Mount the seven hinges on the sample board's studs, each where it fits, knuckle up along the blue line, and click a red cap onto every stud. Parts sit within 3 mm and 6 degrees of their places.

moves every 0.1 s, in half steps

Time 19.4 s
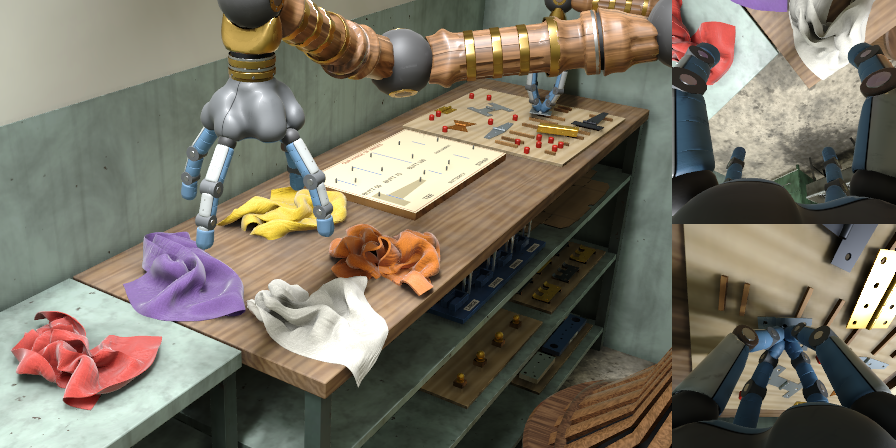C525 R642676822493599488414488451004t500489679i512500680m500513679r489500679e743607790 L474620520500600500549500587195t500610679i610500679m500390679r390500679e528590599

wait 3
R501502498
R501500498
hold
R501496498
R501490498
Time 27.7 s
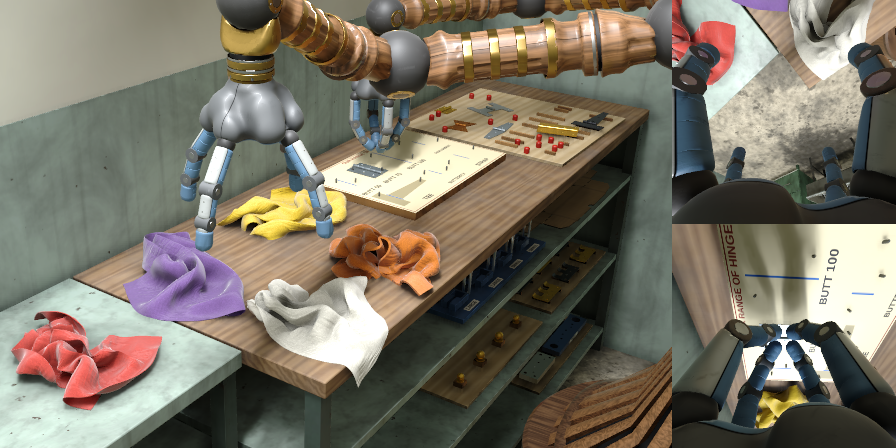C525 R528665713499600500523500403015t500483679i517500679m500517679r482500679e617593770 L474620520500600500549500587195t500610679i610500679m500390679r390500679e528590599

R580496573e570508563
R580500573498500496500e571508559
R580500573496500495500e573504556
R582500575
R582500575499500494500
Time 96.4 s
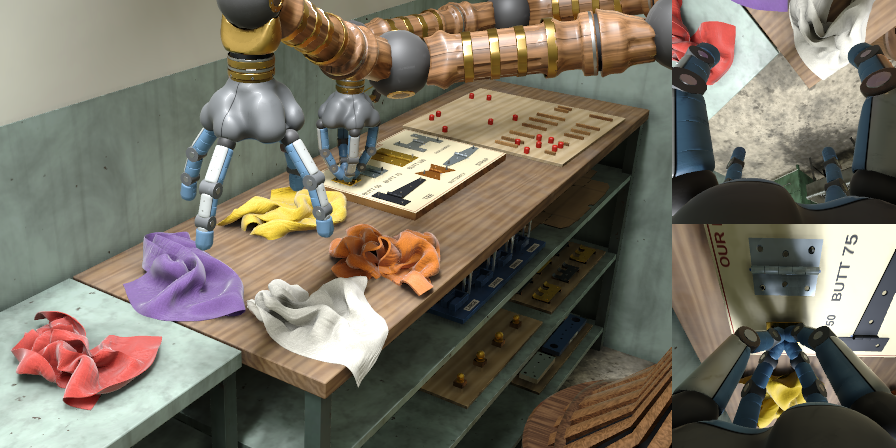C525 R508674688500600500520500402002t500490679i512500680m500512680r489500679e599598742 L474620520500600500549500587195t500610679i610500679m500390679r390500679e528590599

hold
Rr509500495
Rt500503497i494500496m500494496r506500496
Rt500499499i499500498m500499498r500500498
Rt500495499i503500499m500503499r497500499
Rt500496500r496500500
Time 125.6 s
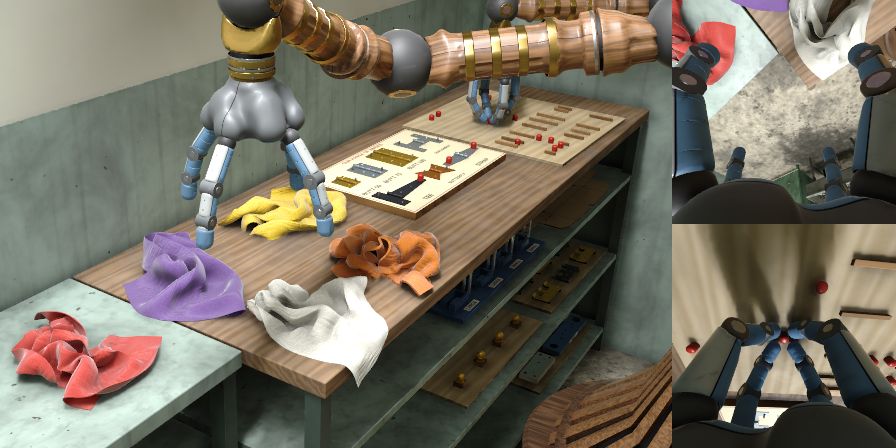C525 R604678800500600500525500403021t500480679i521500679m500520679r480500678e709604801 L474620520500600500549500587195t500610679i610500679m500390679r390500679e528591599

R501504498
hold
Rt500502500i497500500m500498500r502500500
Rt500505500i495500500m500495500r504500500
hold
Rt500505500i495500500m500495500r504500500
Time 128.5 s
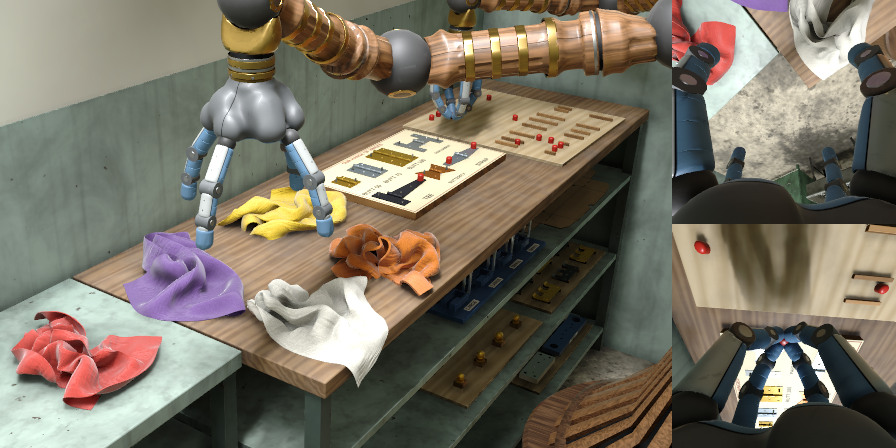C525 R573665766500600500525500403007t500487678i513500678m500514678r486500677e674599800 L474620520500600500549500587195t500610679i610500679m500390679r390500679e528591599

R437520430e417512474
R458532452
R482538477
R496526495
hold
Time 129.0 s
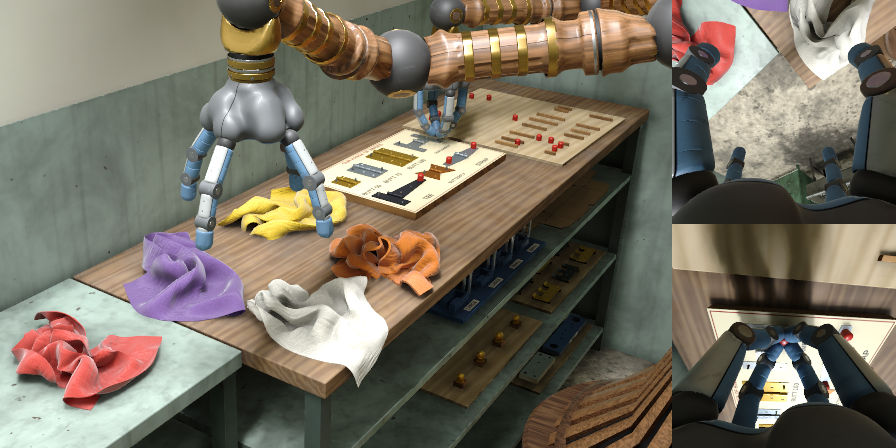C525 R564673757500600500525500403007t500487678i513500678m500514678r486500677e662603796 L474620520500600500549500587195t500610679i610500679m500390679r390500679e528590599

hold
R503498500
hold
R503504500
R504510501
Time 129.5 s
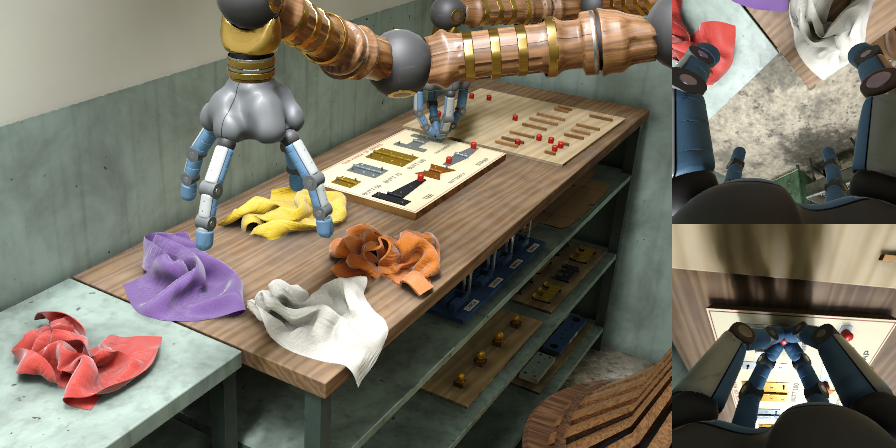C525 R565673757500600500525500403007t500487678i513500678m500514678r486500677e662604796 L474620520500600500549500587195t500610679i610500679m500390679r390500679e528590599

R503512502
R502510501t500517489i475499482m501474483r525501483
Rt500506497i491500495m500491495r509500495
Rt500499500i501500500m500501500r499500500
Rt500499500
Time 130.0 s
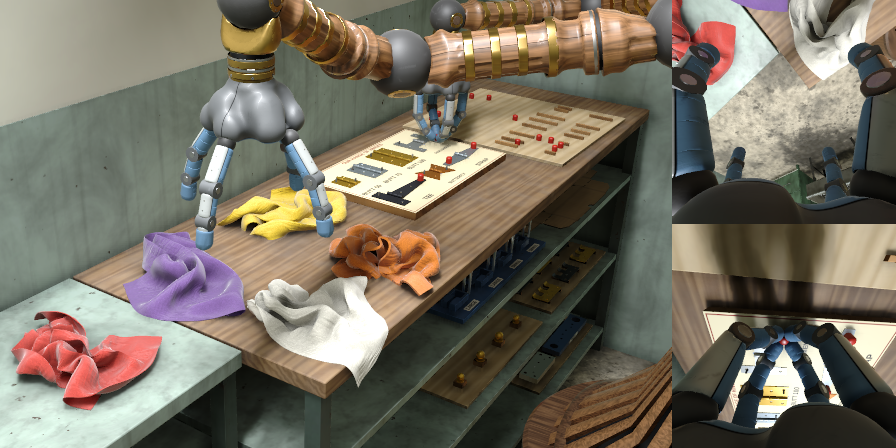C525 R565675757500600500525500403010t500485678i515500679m500515678r484500678e662605795 L474620520500600500549500587195t500610679i610500679m500390679r390500679e528590599

Rt500498500i501500500m500502500r498500500
Rt500498499i501500499m500502499r498500499
Rt500497499i503500499m500503499r497500499
Ri503500499
Ri503500500
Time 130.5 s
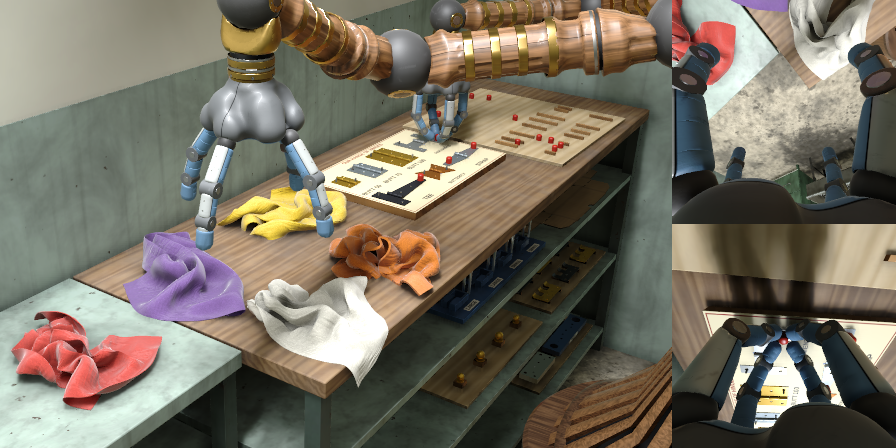C525 R565675757500600500525500403017t500482678i518500678m500519677r481500677e662605795 L474620520500600500549500587195t500610679i610500679m500390679r390500679e528590599

Rt500498501i503500501m500502501r499500501
Rr499500501
Rt500498501i502500501r499500501
Rm500501501r499500501
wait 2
R503480502
R506460505
R526450522
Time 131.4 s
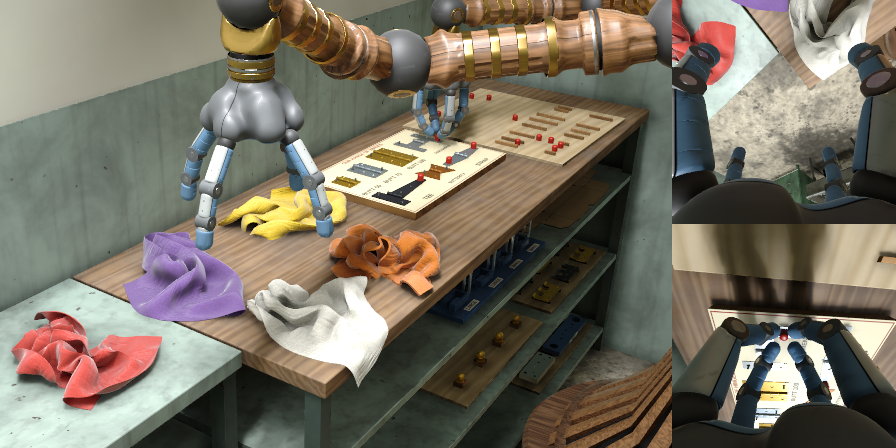C525 R565671757500600500525500403021t500480679i520500679m500521679r479500679e662603796 L474620520500600500549500587195t500610679i610500679m500390679r390500679e528590599

R548454540e548474523
R565472557
R575490567
R578498569
R578500569e585496512
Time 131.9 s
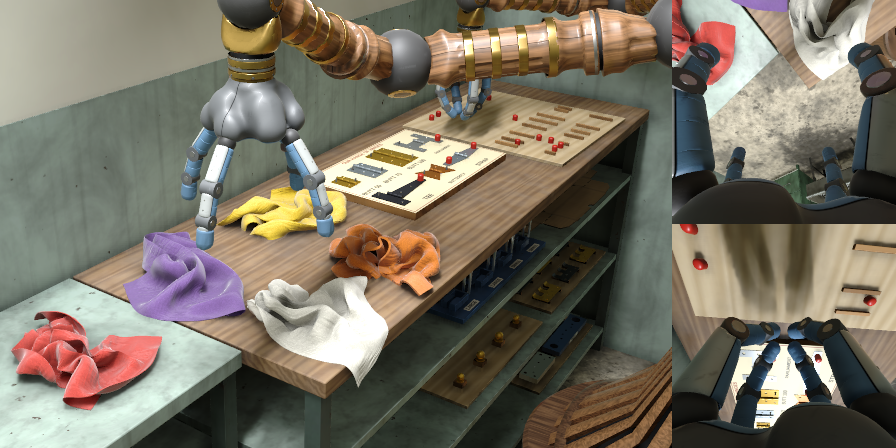C525 R582665773499600500525500403021t500480679i520500679m500521679r479500679e683600802 L474620520500600500549500587195t500610679i610500679m500390679r390500679e528590599

R578500569e583492508
R578498569e581492505
R578498569e579494501
R578500569e577496497
R578498569e574494494
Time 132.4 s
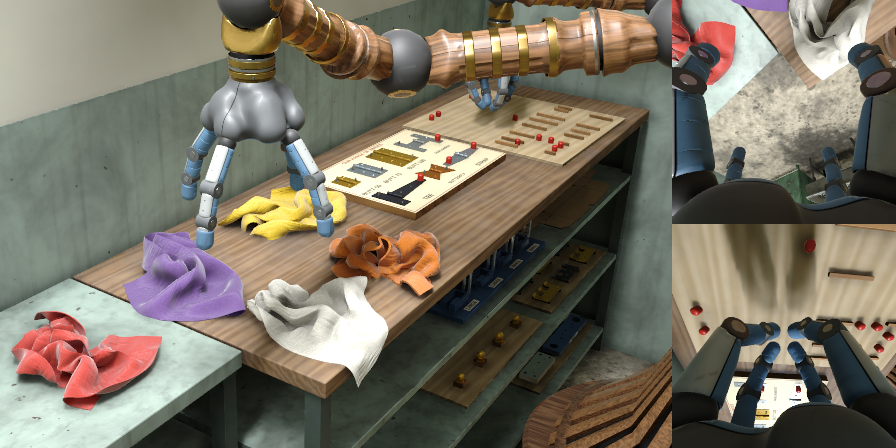C525 R603665792499600500525500403021t500480679i520500679m500521679r479500679e707598803 L474620520500600500549500587195t500610679i610500679m500390679r390500679e528590599

R577500568e570492492
R575508567e565498488
R570516561e557502487
R548528540e537506490
R523532519e512512494
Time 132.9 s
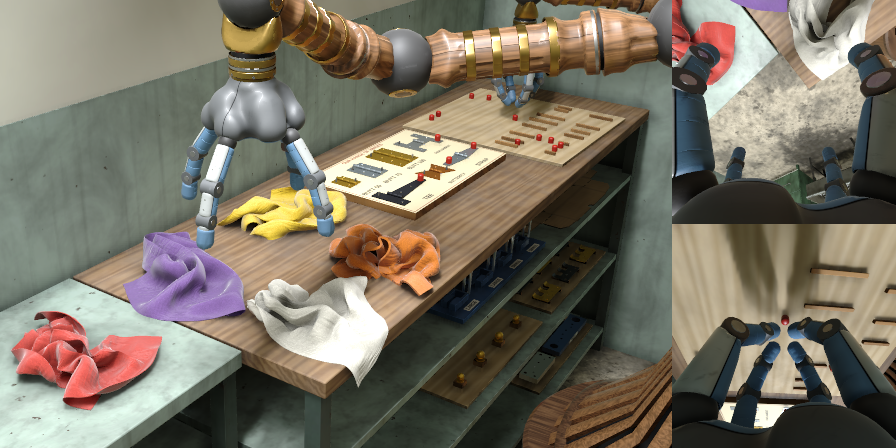C525 R621669808499600500525500403021t500480679i520500679m500521679r479500679e726598799 L474620520500600500549500587195t500610679i610500679m500390679r390500679e528590599

R508520506
hold
R501498498
hold
R501502498
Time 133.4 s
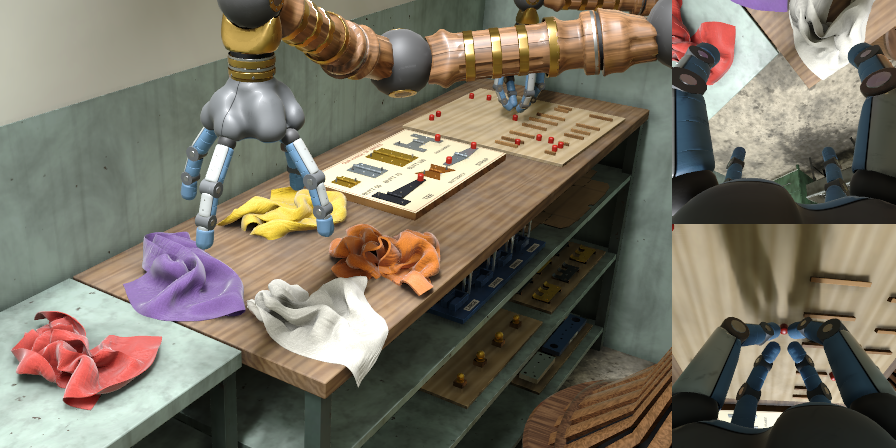C525 R622671809500600500525500403021t500480679i520500679m500521679r479500679e726599799 L474620520500600500549500587195t500610679i610500679m500390679r390500679e528590599

R501514498500502500500
R501528498
R501532498
R501526498
R503512500
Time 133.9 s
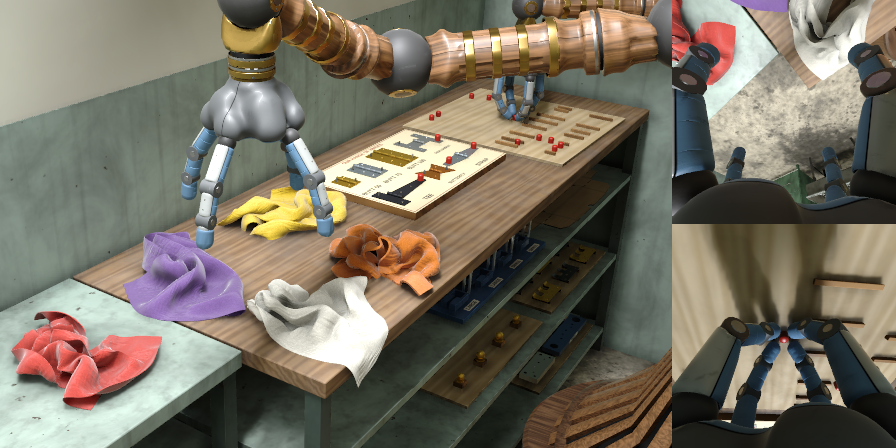C525 R622678809500600500524500403021t500480679i520500679m500521679r479500679e726603798 L474620520500600500549500587195t500610679i610500679m500390679r390500679e528590599

hold
Rt500502500i498500500m500497500r503500500
Rt500504500i496500500m500495500r505500500
Rt500505500i495500500
Rt500505500i495500500m500495500r505500500
